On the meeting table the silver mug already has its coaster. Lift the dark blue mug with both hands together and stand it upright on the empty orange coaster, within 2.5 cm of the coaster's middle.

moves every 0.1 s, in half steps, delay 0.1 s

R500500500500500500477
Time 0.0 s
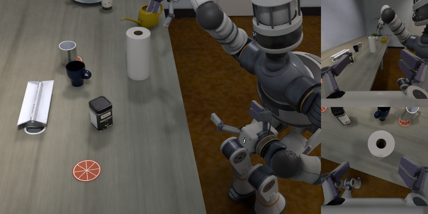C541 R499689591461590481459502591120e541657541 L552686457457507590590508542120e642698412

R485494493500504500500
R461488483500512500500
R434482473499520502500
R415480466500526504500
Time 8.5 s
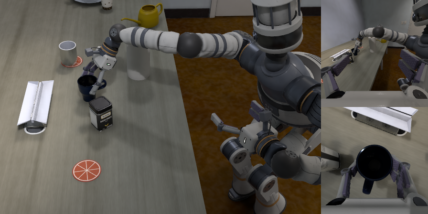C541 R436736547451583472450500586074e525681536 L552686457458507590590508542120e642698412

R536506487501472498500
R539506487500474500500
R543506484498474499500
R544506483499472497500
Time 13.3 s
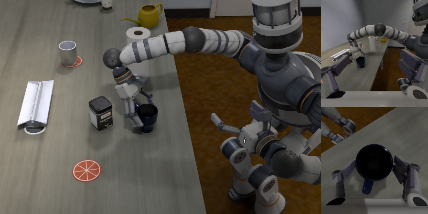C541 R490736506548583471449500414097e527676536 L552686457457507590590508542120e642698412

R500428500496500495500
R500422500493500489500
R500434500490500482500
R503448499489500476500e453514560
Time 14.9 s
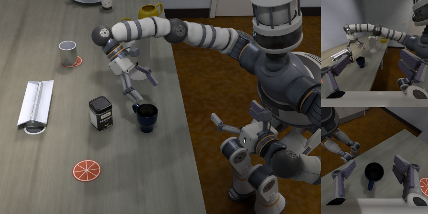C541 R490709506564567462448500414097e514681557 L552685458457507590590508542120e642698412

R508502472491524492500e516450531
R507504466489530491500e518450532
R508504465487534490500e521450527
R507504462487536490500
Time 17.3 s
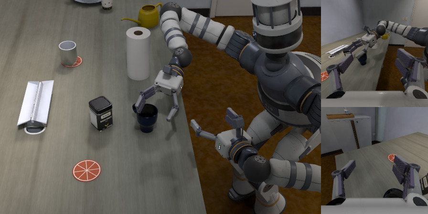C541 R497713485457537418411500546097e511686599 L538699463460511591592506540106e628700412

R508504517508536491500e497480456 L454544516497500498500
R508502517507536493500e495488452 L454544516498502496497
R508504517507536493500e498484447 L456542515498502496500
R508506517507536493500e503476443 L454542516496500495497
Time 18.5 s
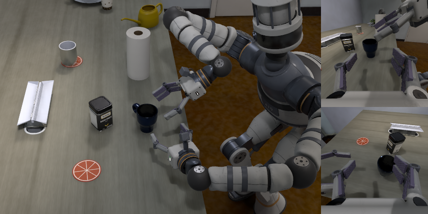C541 R504717498419554479474499597097e515674566 L508727474465519592594501535091e595708423

R512514519503536499500e525480452 L471530524
R514516518501532498500e527478460 L480524525
R516524517498526499500e522480472 L485520524
R515526514496518500500e518486478 L490514520
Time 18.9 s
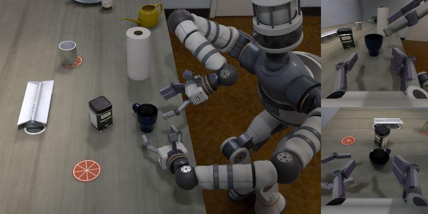C541 R507720502417556502501498600097e519671556 L501734480466521592594500534088e587712429

R509518508496510500500e509492489 L494506513
hold
hold
R500500500
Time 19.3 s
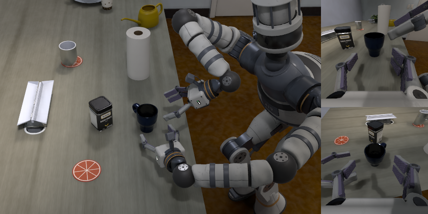C541 R509724504417556508510500600097e522669553 L500736483466521592594500535088e586713430

R497502501
R486510503
R472520504
R463526503500498500500
R460526503
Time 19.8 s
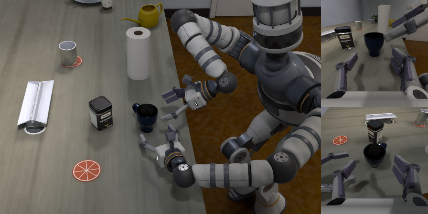C541 R506726505418556508510500600097e520671554 L500736483466521592594500535088e586713430

R460528503500498500500
R460528503
R467522503e485520512
R477516502
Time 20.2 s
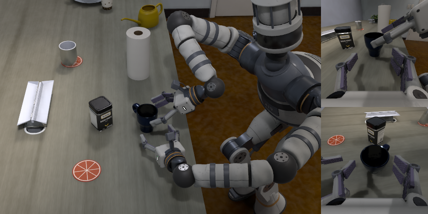C541 R497732505417556507509500600097e517674557 L500736483466521592594500535088e586713430

R487508502
hold
hold
R500500500500500500460
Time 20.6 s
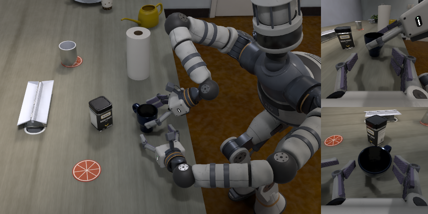C541 R493735506417556507508500600097e516676558 L500736483466521592594500535088e586713430

R500500500500500500460
R500500500500500500460
hold
R501500498500500500460
R501500498500500500460
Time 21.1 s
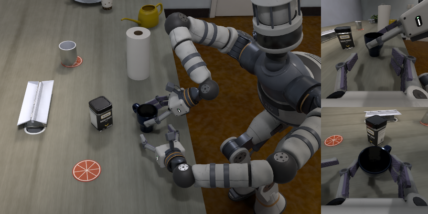C541 R493734506417556507508500600074e516676558 L500736483466521592594500535088e586713430

R502500501500500500490 L499500502
R502500501500500500490 L493508519
R500500500500500500490 L487516536
L484520549500498500500
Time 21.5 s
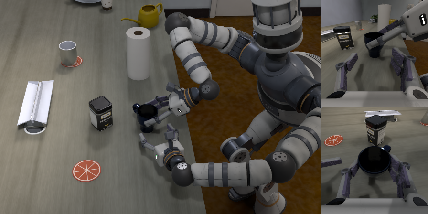C541 R494734506417556507508500600074e516676558 L499737486466521592594500535088e586713430

L482520552
L481518554
L479516553500498500500
L483512546
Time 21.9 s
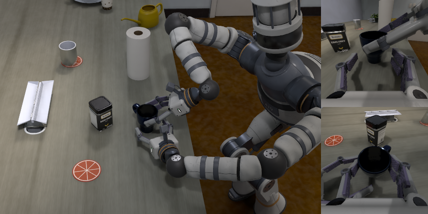C541 R494734506417556507508500600074e516676558 L495741497465521591593500536088e581715435

L489508533e488512516
L494504517
L497502505
hold
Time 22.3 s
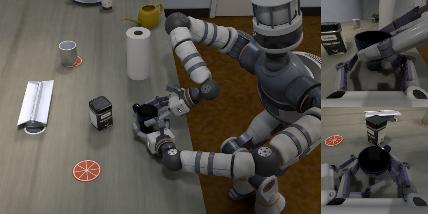C541 R494734506417556507508500600074e516676558 L493743503465521591593500536088e578717439

L500500500500500500460
L500500500500500500460
L500500500500500500460
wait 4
L500500500500500500460
L500500500500500500460
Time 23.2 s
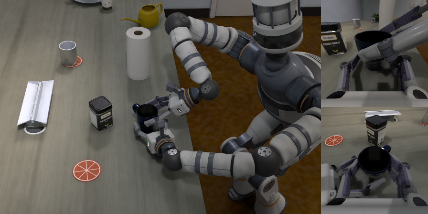C541 R494734506417556507508500600074e516676558 L493743503465521591593500536068e578717439

L500500500500500500490
L500500500500500500490
L500500500500500500490
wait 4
R500486500 L500486500
R500470500 L498468499
R500450500 L500448500
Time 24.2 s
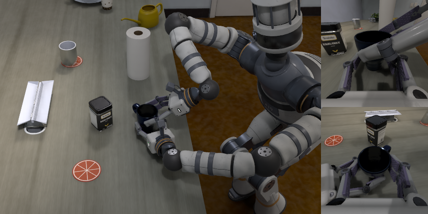C541 R494734506417556507508500600074e516675559 L492742503465521591593500536068e578717439

R501440498e509472520 L499438497500498500500
R495432490500494500500e508476521 L496432488500494500500
R489434479500488500500 L489432476502486501500
R483454466500480500500 L483452463502478501500
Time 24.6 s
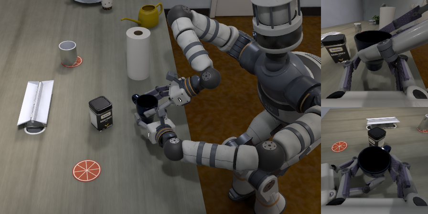C541 R493721505417556505506500600074e518670562 L492730502463522590592499538068e579709437

R477476453499472502500e492508514 L478476451501472503500
R475492449499470502500e480530509 L476490447501470503500
R475498449500470500500e476538509 L476496447502470501500
R475498449500468500500e478538510 L476498447502468501500
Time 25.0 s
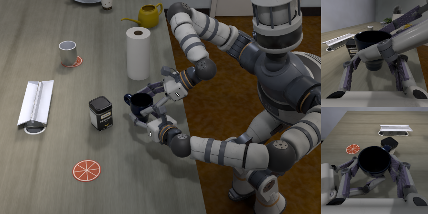C541 R488714496418556489487500599074e517670566 L488723493447522582584500555068e584704431

R474500446499468502500e483530508 L477498446502468501500
R475500449499470502500e490520505 L476500447502470501500
R472500450499470502500e490518508 L473500448502470501500
R467504451499470502500e490522505 L468504449500468500500
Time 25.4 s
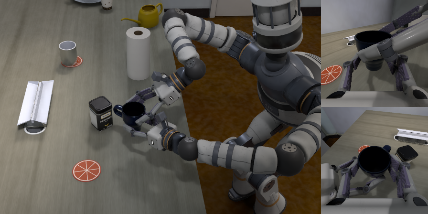C541 R482714484423556471464500593074e513677567 L482723482429521567568500573068e589702428

R459506453499470502500 L460506451500468500500
R449512454499470502500 L451510453500468500500
R442514457499470502500 L444514458501470503500
R437518461499472502500 L439518462501470503500
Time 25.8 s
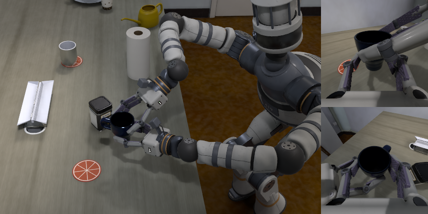C541 R473716474432556454444500583074e511681568 L473724471416522549550500587068e587701429

R436520463500474500500 L438520464500472500500
R437522465499476502500 L437520465500474500500
R437524465499476502500 L437522465499474502500
R443530467498480503500 L443530467499476502500
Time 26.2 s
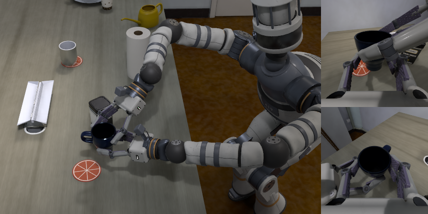C541 R458720465443557440428501569074e510687565 L460728463407521531532500595068e579704437

R451536469498486503500 L452534470500480500500
R469538478 L470536479
R482534487501502503500 L484532488
R491520492 L493520493
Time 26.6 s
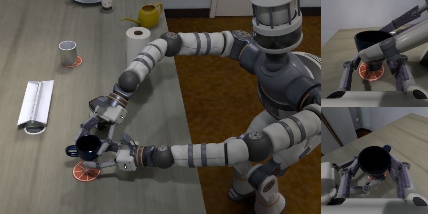C541 R448727459452556433419501559074e510695557 L450735457404521520521500598067e571712448

hold
R497502501 L499502502500496500500
hold
L500500500
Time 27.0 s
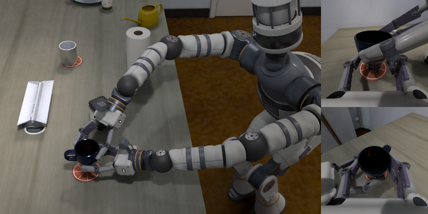C541 R448730458452556433419500558074e510697555 L449738456404521520520500598067e570714450

hold
hold
R497510501 L499510502
R497520501 L501520503
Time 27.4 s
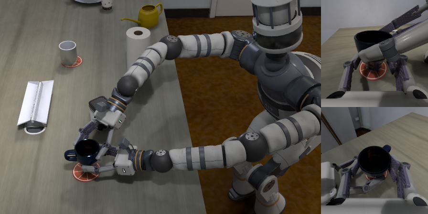C541 R448730458452556433419500558074e510697555 L449738456404521520520500598067e570714450

R497524501e499516502 L501524503
R496520502 L499520502
R496512502 L499512502
hold
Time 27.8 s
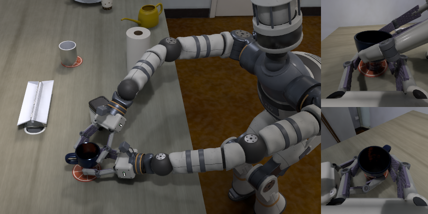C541 R448734459452556433419500558074e510700556 L449742456404521520520500598067e570718452

hold
hold
R497502498500504500515 L498504499500496500513
hold
hold
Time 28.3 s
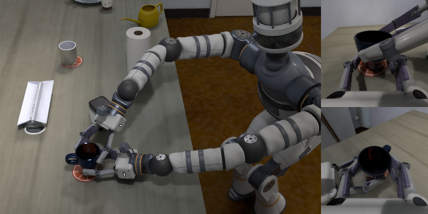C541 R448734459452556433419500558074e510700556 L449742456404521519520500598067e570718452

hold
R498502499
hold
R503494507 L510496499
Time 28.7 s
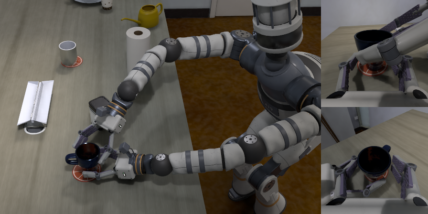C541 R448734459451556433420500559089e510700555 L449743456404521518519500598080e570718452

R513484517 L526490495
R520470532 L544478497501502498510
R524458545 L558466501499502494500
R518450554 L561454512497502489500
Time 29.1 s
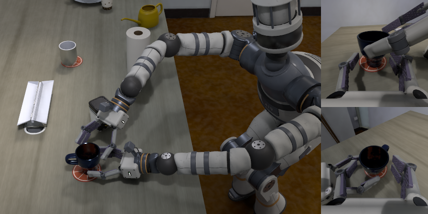C541 R450731462450556434420500560089e508696561 L454741456404521518518500598080e576715442

R507444561 L556442523497502482500
R499442563 L549438531498502477500
R495444561502500497500e501482548 L543438529496500476500
R493452552 L536444525495500478500
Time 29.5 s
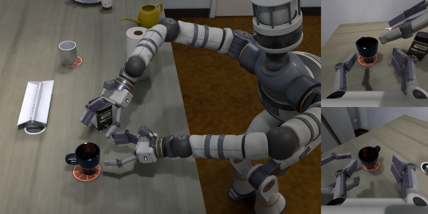C541 R452719475450556434420500560089e508689575 L467729460407532518519500598090e583690435

R495462542 L531454519496500483500
R496474526 L520468513497500489500
R498490511
hold
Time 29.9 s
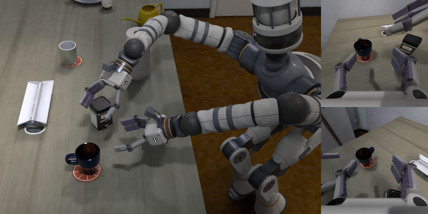C541 R451710484451557434420500560089e509686582 L474719464411543517519500598090e586669444

hold
hold
hold
hold
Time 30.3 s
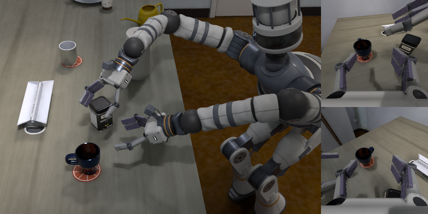C541 R451710484451557434420501560089e509686582 L473719464412544517519500598090e586668445

hold
hold
hold
hold
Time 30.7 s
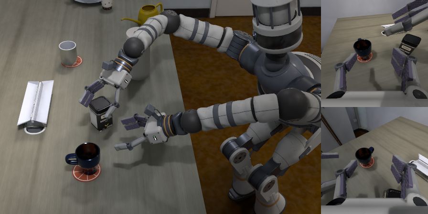C541 R451710484451557434420500560089e509686582 L473719464412544517519500598090e586668445

hold
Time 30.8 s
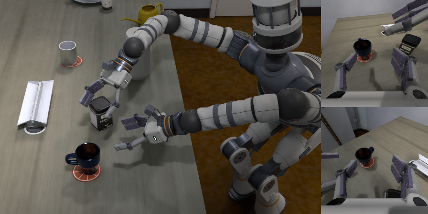C541 R451710484451557434420500560089e509686582 L473719464412544517519500598090e586668445

L500500500
done
